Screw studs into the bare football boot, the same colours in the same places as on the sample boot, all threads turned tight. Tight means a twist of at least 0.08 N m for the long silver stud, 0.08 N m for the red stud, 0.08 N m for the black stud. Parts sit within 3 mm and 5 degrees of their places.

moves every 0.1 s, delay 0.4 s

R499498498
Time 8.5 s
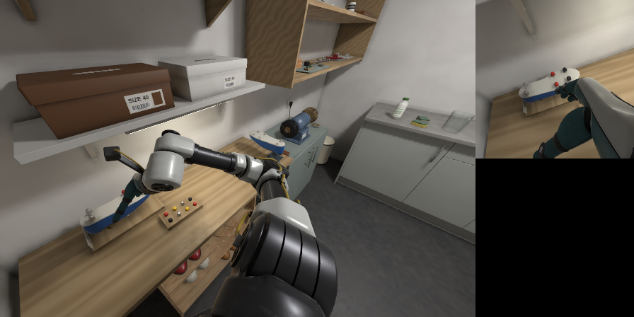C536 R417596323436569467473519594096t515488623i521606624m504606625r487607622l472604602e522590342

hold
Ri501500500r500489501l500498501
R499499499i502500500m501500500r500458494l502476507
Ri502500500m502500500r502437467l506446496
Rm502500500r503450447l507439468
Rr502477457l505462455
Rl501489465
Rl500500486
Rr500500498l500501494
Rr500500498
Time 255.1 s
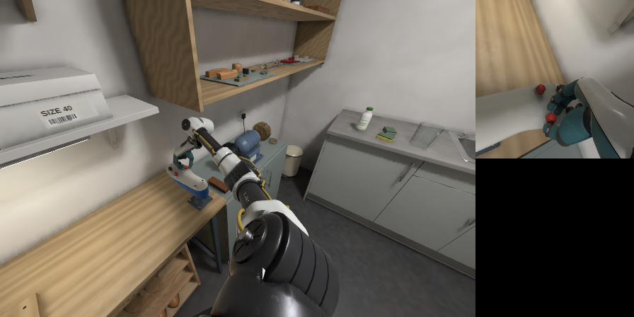C536 R435628402499600500401499488022t515529625i524565626m506565626r490540566l478540559e502592342

R501498498500504500500t500506500i500493500m500494500
R501498498500507500500t500501500i500493500m500494500
R501498499500519500500t500500499i500498499m500497499
R501499499501533500500t501508497i499496498
R501499498501541500500t501515495i498495497m500497497r500500497l501500498
R501498498500543500500t502518495i498492497m500494497
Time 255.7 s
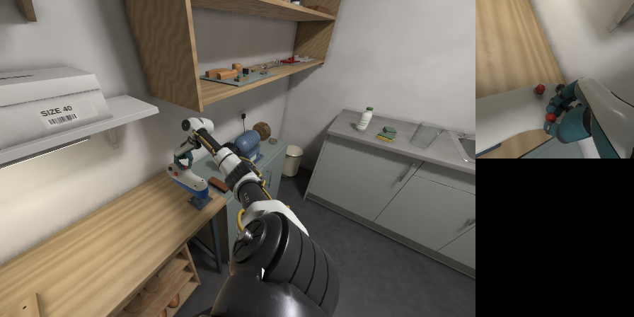C536 R435628402499600500400499493013t515532625i524559626m506560626r490540566l478540559e504593341

R500497498500542501500i498491497r500500497l501501497
R499498498500547500500t503515496r500500497
R499498499500551500500m499492497r500500497l500500498
R499498499500555500500r500500497l500500498
R500498499500556499500
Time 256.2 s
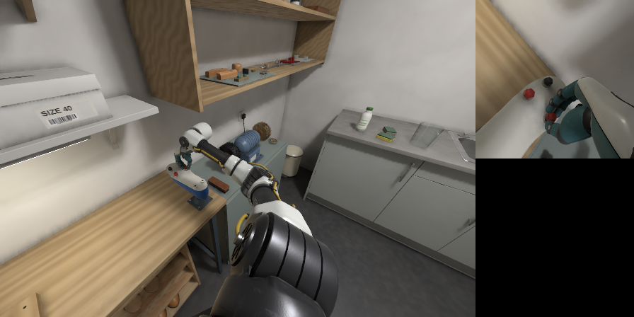C536 R435628403500600500414500551010t514535624i524559626m506560625r490540563l479540558e515599338

R500498499500557499500t504516495m500494497r500501497l500501498
R500498499500556499500
R500498498500554499500
R501498498500553499500r500501498l500501498
R501498498500547499500
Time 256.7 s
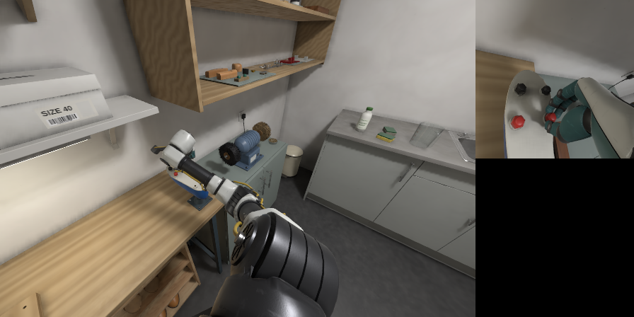C536 R436628403499600500489500599010t514534625i524558626m506558625r490540560l479540554e492611328

R501498498500539499500
R501498498500533499500r499501499l500500499
R501498498500528500500
R501498498500517500500
hold
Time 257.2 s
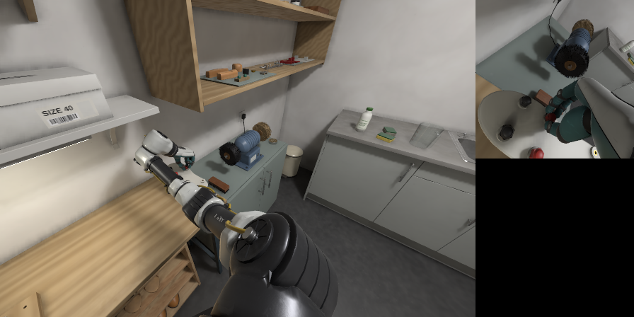C536 R436628403500600501571500571010t515534625i524558626m506559625r490542557l478542552e467599324

hold
hold
hold
hold
Rt505516495r500501500
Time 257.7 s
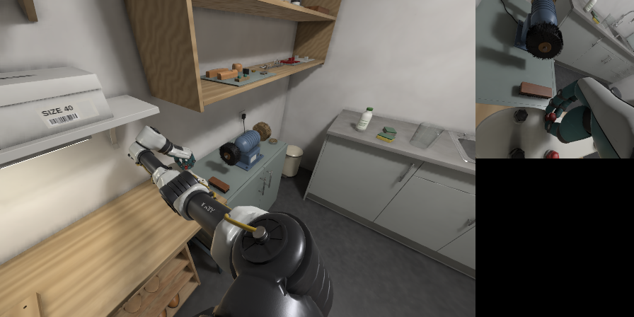C536 R436628403501600500589499545010t514534625i524558626m506559625r490542556l478542551e460588325

R502497498
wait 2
Rt504515495
R501498498500499500500t502507498i499496499m500497499
R501498498500498500500t500499500i500501500m500501500
R501497498500497500500t500498500i500502500m500503500
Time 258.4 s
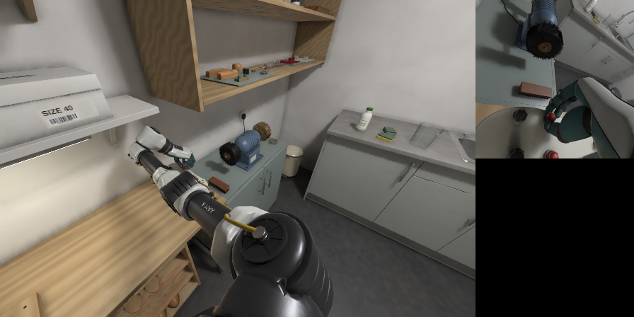C536 R436628403501600500589499545010t516534625i524558626m506558625r490543556l478542551e460589325

R501498498500494500500t500496500i500504500m500505500
R501498498500484500500t500494499i500507499m500507500r500498502l500499502
R501498498500473500500t500496499i499505499m500504500r500497504l500499503
R502498498500467500500t499498500r500498507l501498506
R501498498500459501500t499500500l501499504
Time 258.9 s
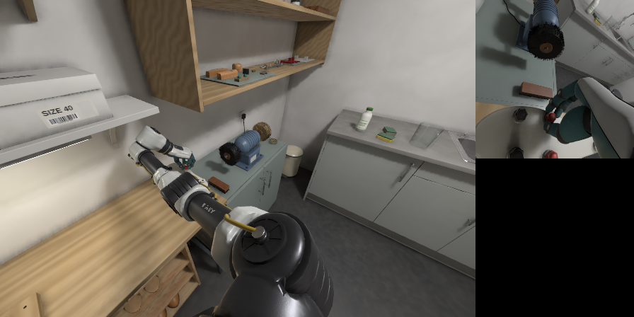C536 R436628403501600500588499548014t516531625i524561626m506560625r490543556l478542551e461591325

R501498499500451501500t500501500i500499500r500500503l500500503
R501498499500446500500t500501500r500500502l500500502
R501498499500445500500r500500502
R500498498500444501500r500500502
R500498498500444501500r500500502l501500501
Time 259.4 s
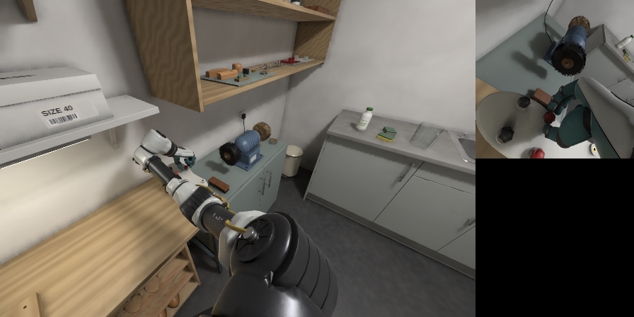C536 R436628403500600500549500587024t515527624i523566625m506565625r490541563l478540556e479608324

R500497498499445501500
R500497499499447501500
R500497499499450501500l500499501
R500498500499454501500
R499497500499457501500
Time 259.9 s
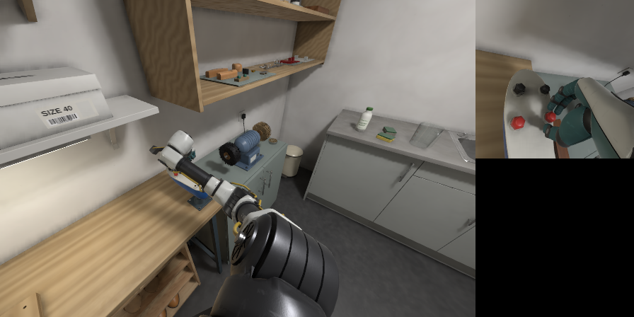C536 R436629402501600501455499589022t515528624i524565625m506565625r490540566l479540559e509606334

R500498501499459501500
R501498500499458501500
R500498499500466501500
R499497497500482501500
hold
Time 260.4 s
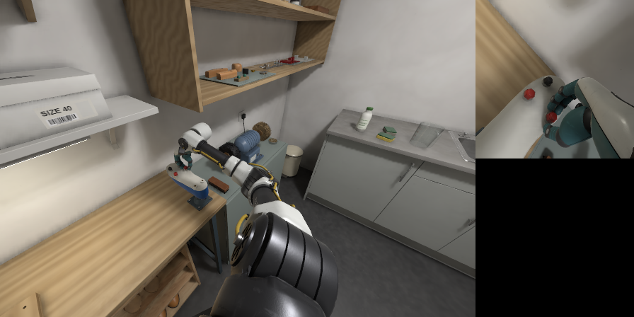C536 R436628402501600500404500526022t515528624i524565625m506565625r490540566l478539560e511595341

hold
R502498499500500500500
R501498499
hold
hold
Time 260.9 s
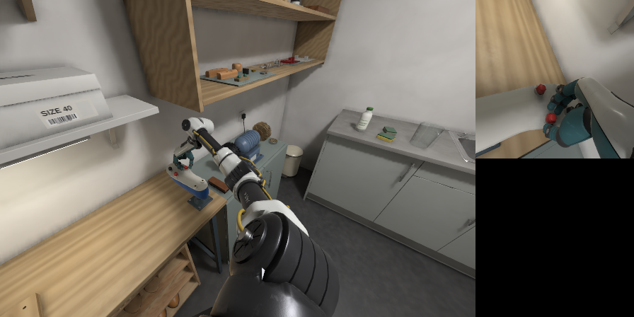C537 R436628402499600500401499489022t515528624i524565625m506565625r490540566l478539560e502592341

hold
R501498498501501500500t500505500i500496500m500495500
R501498498501502500500
R501498498500503500500t500505500i500496500m500495500
R501498498500507500500t500500499i500496500m500495500
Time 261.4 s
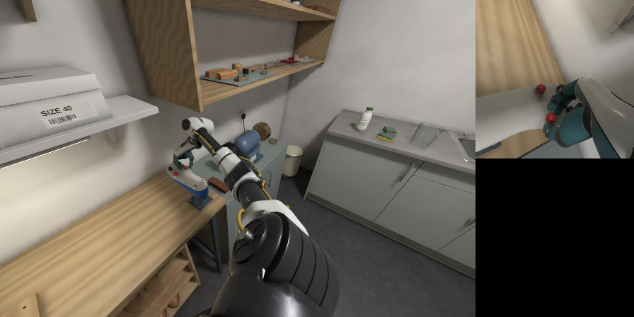C537 R436628402499600500401499489022t515528624i524565625m506565625r490540566l478539560e502592342

R501498499500520500500i500496500m500495500
R501498499500534500500i500496501m500500499
R501498498500541500500t500501500i499500500m500498499
R501498498501543500500t501507499i499498499m500496498r500500499l501500499
R500498498501543500500t501512497i499496497m500492497r500500497l501500497
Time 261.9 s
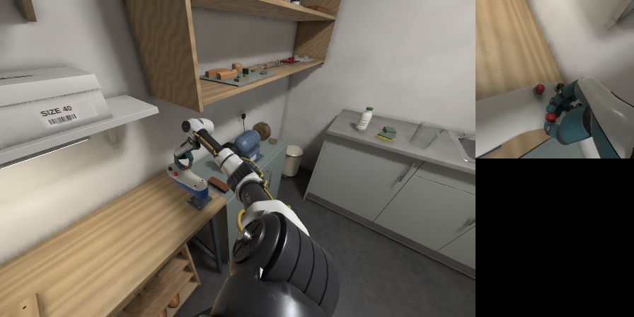C537 R436628402500600500400500503013t515531624i524559625m506559626r490540566l478539560e507594341

R500499498500548500500t501513496i499494497m499491496
R500498499500553500500m499491496r500500497l501500497
R500498499500557500500i499494498m499490496r500500497l501500497
R501498499501559500500
R501498499501559499500r500500497l500500498
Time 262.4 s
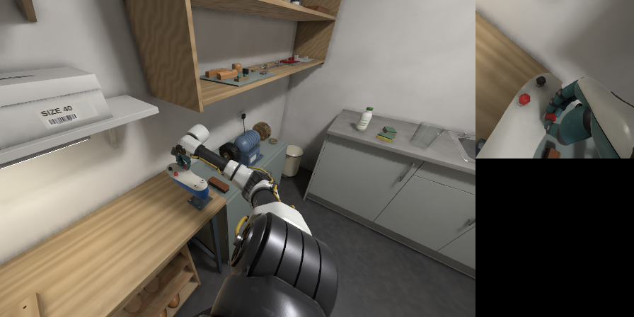C536 R436628402500600500430500571010t516534623i524558625m507560626r490540564l479539557e514602336

R501498499500559499500m500492497r500501497l500500498
R501497498500545499500
R501498497501522499500t500511497i499496499r500501497l500501498
Rt501512497m499490496
Rt501511497m499491496r500501498
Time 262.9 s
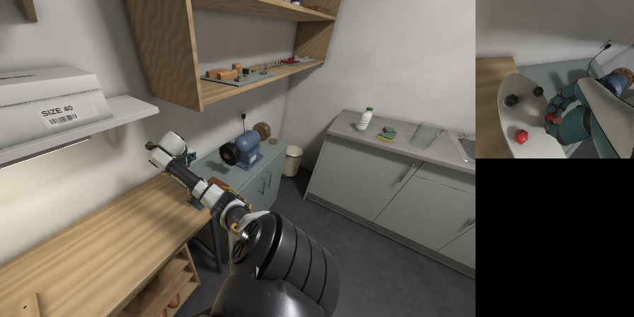C536 R436628403499600500524500597010t516533624i524557624m506559626r490540560l479539554e484610326

Rt501509497i499497499m499492496l500501499
R501498498t500507498m500494497
R501498498499498500500t500502500i500499500m500498500
R501498498499497500500t500499500i500501500m500501500r500499501l500499501
R501498498500496500500t500497500i500503500m500503500
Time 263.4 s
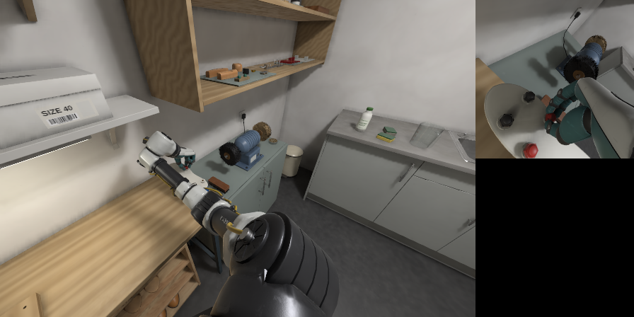C536 R436628402500600501543499590010t515534624i524558625m506559626r490542557l479540551e478608324

R501498499500491500500t500495500i500505500m500504500
R502498499500475500500m500503500
R501498500500459500500t500499500i500503500m500503500
R501498499500450500500t500499500i500502500m500502499r500500503l500500503
R501497499500448500500r500499504
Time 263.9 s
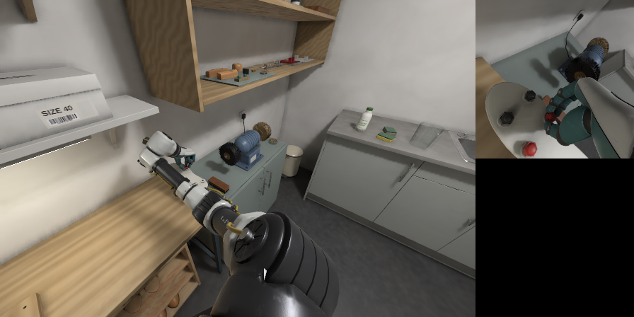C536 R436628402500600501537499593017t515531624i524561625m506563626r490541557l478540552e480609324

R500497498500447501500r500500507l500501504
R499498498499448501500l501499504
R499497498499451501500l501499504
R500497498500453501500r500500502
R500497499500455501500
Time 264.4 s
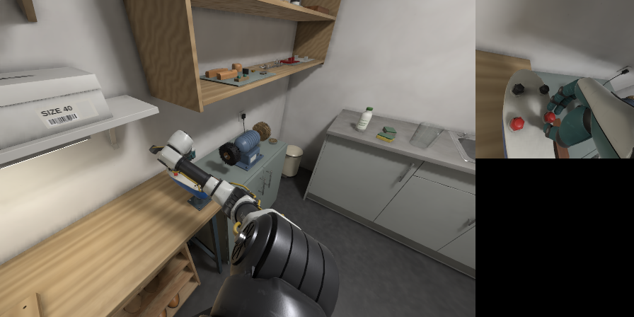C536 R436629403501600501457500590022t515528624i524565625m506566626r491540562l478540555e506608333

R500497499500456501500l500500501
R499497499499464501500
R499497499499480501500
hold
R501498498
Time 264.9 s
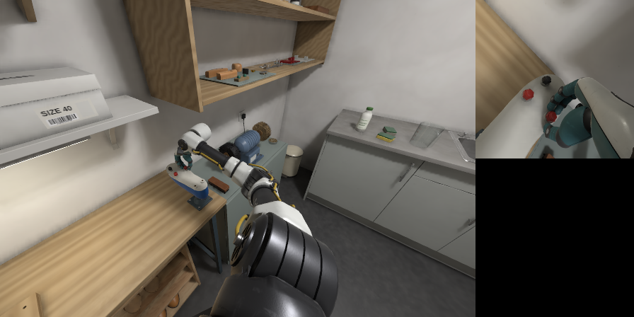C536 R436628402501600501405500530022t515528624i524565625m506566626r491540566l479539559e513596340

hold
Rt500504500i500495500m500495500
Rm500494500
R501498499501501500500t500504500i500495500m500494500
R501498499501502500500t500503500i500495500m500494499
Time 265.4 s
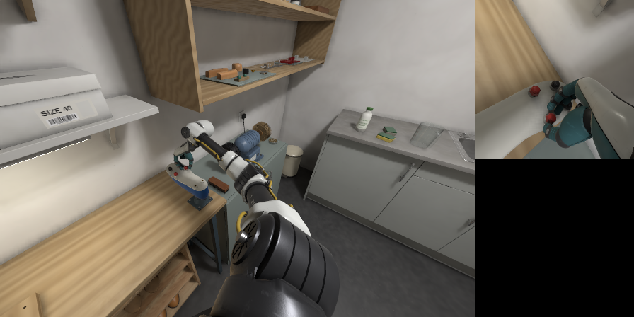C536 R435628402500600500401500513022t515528624i524565625m506566626r491540566l479539560e510594341

R501498498500503500500t500503500i500495500m500499499
R501498498500503500500t500499500i499499500m500498499
R501498498500505500500t501507498i499496498m499495498r500500499l500500499
R501499498500518500500t502515495i498493497m499490496r500500497l501500497
R501499499500532500500m499491496
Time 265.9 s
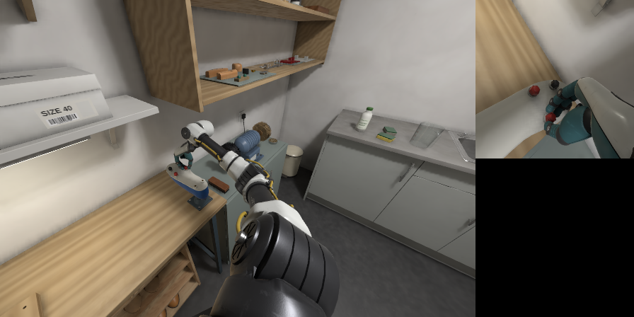C536 R436628402500600500401500515012t515532624i525559626m507560626r491540566l479539560e511595341

R501498499501538500500r500500497l501501497
R501498499501537500500t503512496r499500497l501500497
R500498499500533500500l500500498
R500498499500532500500t505513496i498493497r500500497l500500498
R500498499500532500500
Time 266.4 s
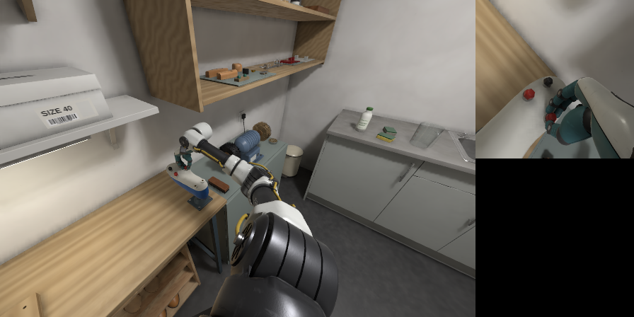C536 R436628402500600500414500551010t513534624i524558625m506559625r491540563l479539557e515598339

R500498498501533500500t508516495i498492497m500490496r500501497l500501498
R501498498500533500500t509518494i498491497l500501498
R501498499500532499500t510519493m500489495r500501498
R500498499500532499500r500501498l500501499
R500498499501532499500t511519493l500501499
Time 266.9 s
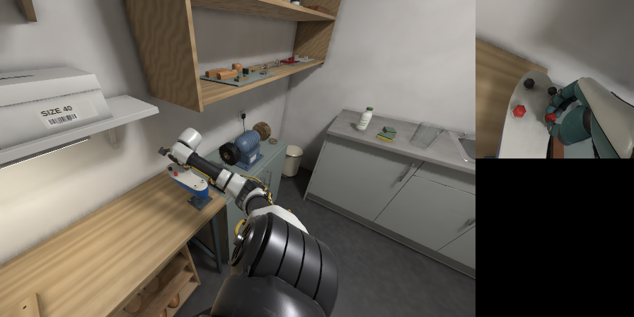C536 R436628402499600500455499589009t511534623i524557625m506559625r490540559l479540553e507607333

R501497498501526500500
R502497499500513499500t512519493r499502499l500501499
R502498499
Rm499487494
hold
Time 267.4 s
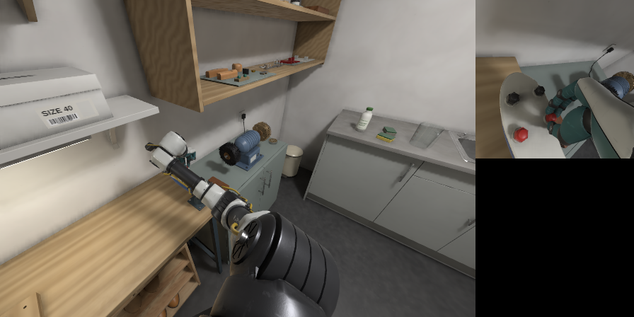C536 R436628402500600501507499600008t512535623i524555625m507561626r490542556l478541551e490611327

Rt509514496i498495498m499490496
Rt503505499i499498500m500496499
Rt500499500i500501500m500501500
Rt500497500i500503500m500503500
Rt500495500i500505500m500504500
R502498499500500500500m500503500
R502498499t500499500i500503500
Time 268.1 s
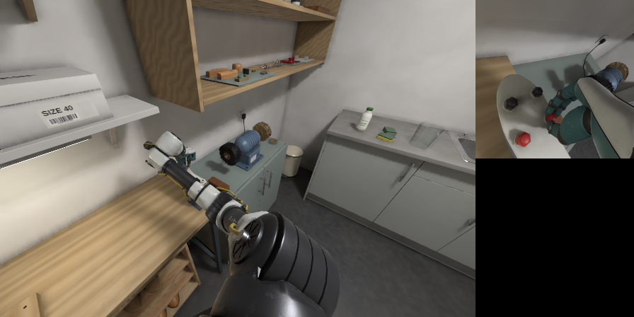C536 R436628402500600501510499599010t511534624i524556625m507562626r490543556l478542551e488611326

hold
hold
hold
hold
hold
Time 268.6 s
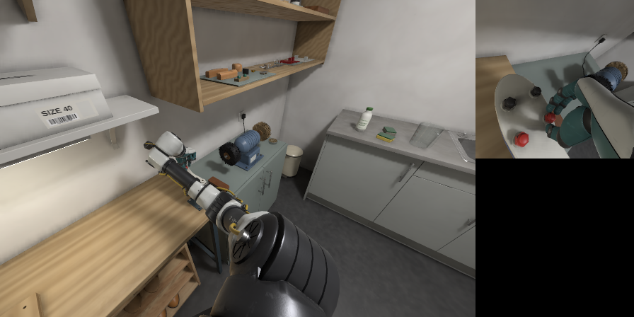C536 R436628403500600500511500599018t512530623i525561625m507566626r490543556l478542551e488611326

R499498499
hold
Rt501499500i500502500m500500499r500499502l500499501
Rt502499500i500503500r501496504l501497503
Rt503498500i499503500r500499505l500499504
Rt502499501r500499503l501499503
R501491498r500501505l501499506
R501480498
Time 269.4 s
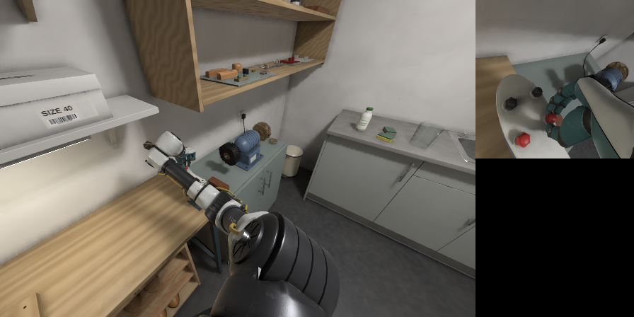C536 R435628403500600500511500599019t512530623i524562625m507566626r490542557l478541551e487611326

R501476499500488500500t501500500
R501485499500466500500r500500502
R502495499500449500500
R502498499500442501500r500499501
R493496490503452503500r500499501
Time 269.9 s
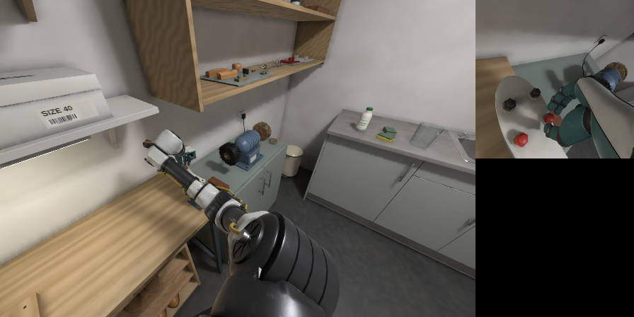C536 R435624403500600500509500600021t514529624i523565625m507566625r490541564l479539559e488609328

R479494475509472508500
R468493463513488512500
R465493459514494513500
R465493460514495513500
R465494461514495513500
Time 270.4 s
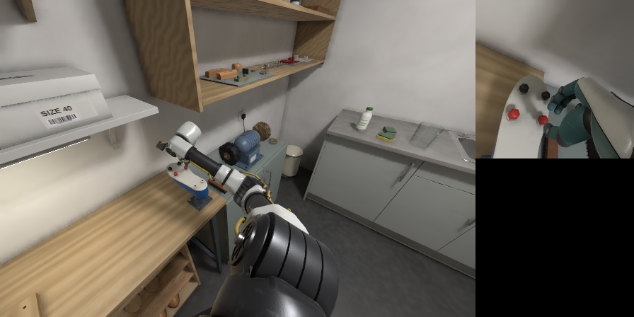C537 R433622400498600503435496576022t515529624i523565625m507566625r490540566l479539559e512603336

R465495460513495513500
R463496458512494512500
R462498458510494510500
R461499458507494508500
R460501458504494507500
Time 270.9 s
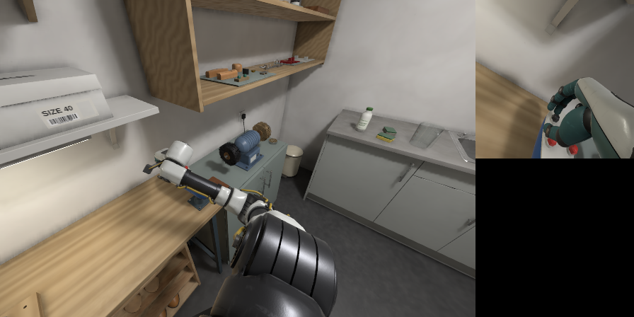C536 R415618382474593527432463563022t515529624i523565625m507566625r490540566l479539559e508620321

R461502459502494505500
R462503460500494503500
R461504459499493502500
R461504460498493502500
R461504460497493502500
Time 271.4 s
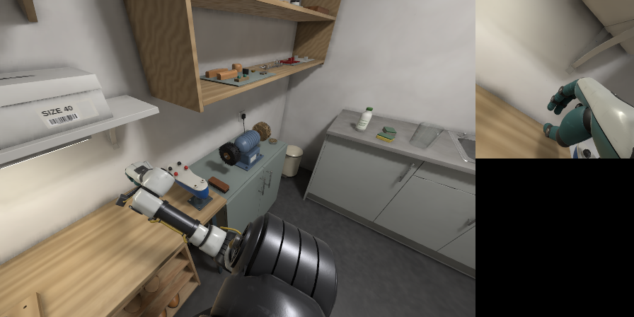C536 R395618362458584535433445550022t515529624i523565625m507566625r490540566l479539559e489632297

R470503468498495502500
R485500482
hold
hold
hold
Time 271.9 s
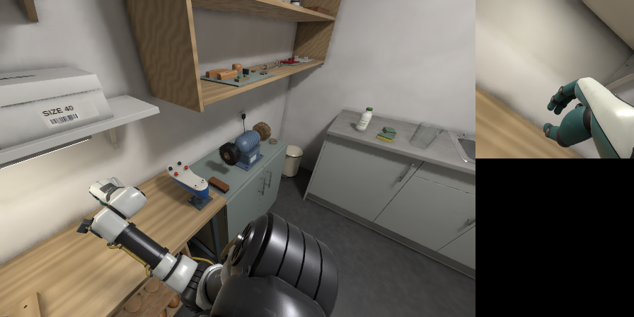C536 R374621342451583527430444544022t515529624i523565625m507566625r490540566l479539559e473630278

hold
hold
B499503505
B495510519
B490519537
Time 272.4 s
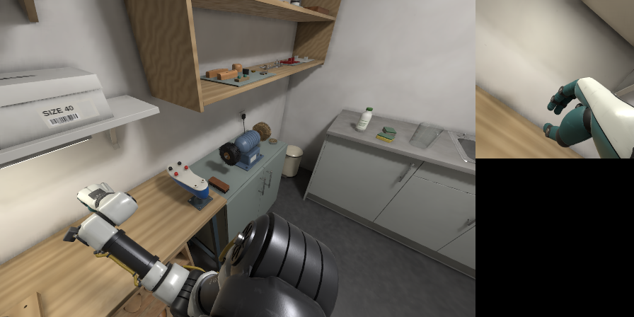C536 R372621340450582527430444543022t515529624i523565625m507566625r490540566l479539559e472630277

B486526552
B484529557
B485527554
B490520540
B495510521
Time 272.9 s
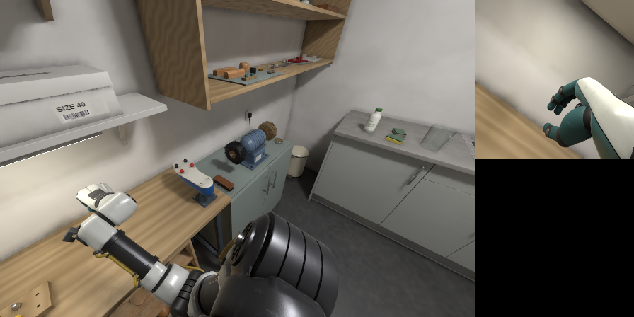C537 R372621338450583526430444543022t515529624i523565625m507566625r490540566l479539559e471630272

hold
hold
hold
hold
hold
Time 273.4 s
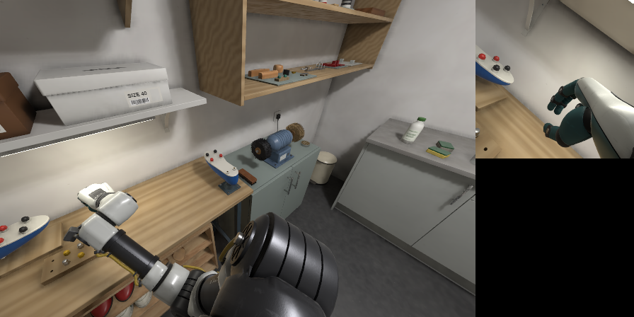C536 R372621341450582527430443543022t515529624i523565625m507566625r490540566l479539559e473630280

hold
hold
hold
hold
hold
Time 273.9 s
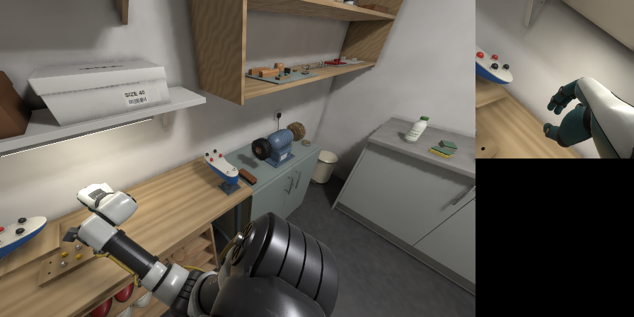C536 R372621340450582527430443543022t515529624i523565625m507566625r490540566l479539559e472630277

R492508492497500494500
R484517486494500488500
R479523483493500485500
R480523484493500485500
R481523484492500485500
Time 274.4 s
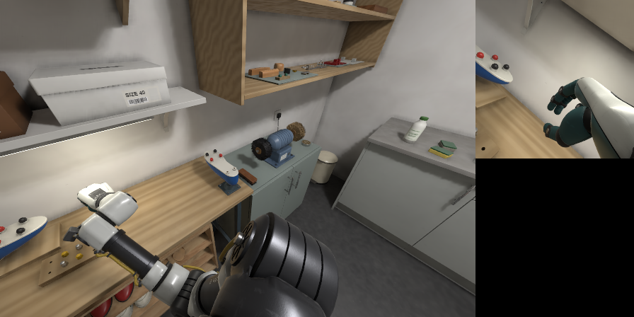C536 R372621340451583526429444543022t515529624i523565625m507566625r490540566l479539559e471630277

R481523484492500486500
R481523484493500486500
R480523484493500485500
R480523484493500485500
R481522485493500487500
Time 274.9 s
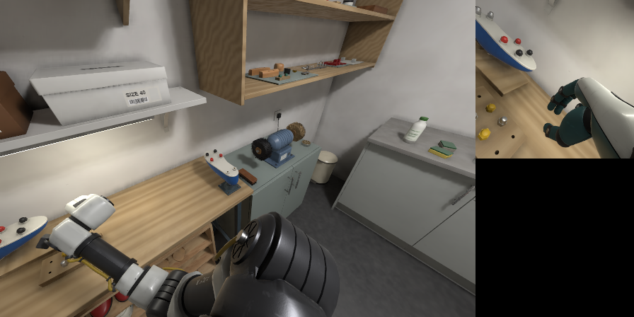C536 R363634332474595514418470549022t515529624i523565625m507566625r490540566l479539559e458621275

R488514490495500492500
R496503496498501497500
hold
hold
hold
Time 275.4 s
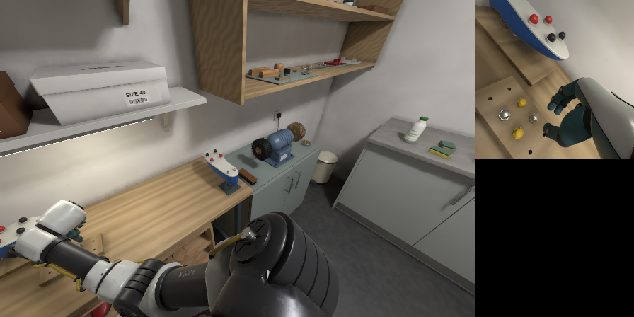C536 R354647324498600501414498551022t515529624i523565625m507566625r490540566l479539559e446609278

hold
R499504496500502500500
R499510493500504500500
R499513494
R500512497501502500500
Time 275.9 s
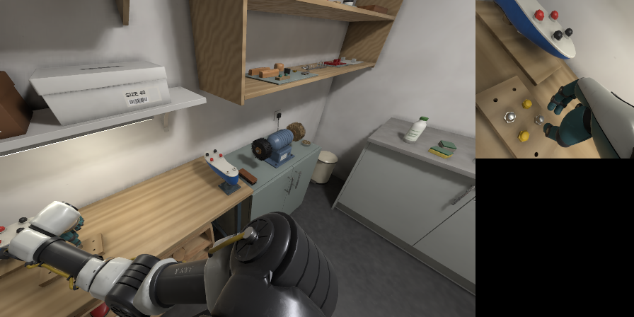C536 R353647324499600500415499552022t515529624i523565625m507566625r490540566l479539559e446609278

R501511499
R501511499
R501506499
hold
hold
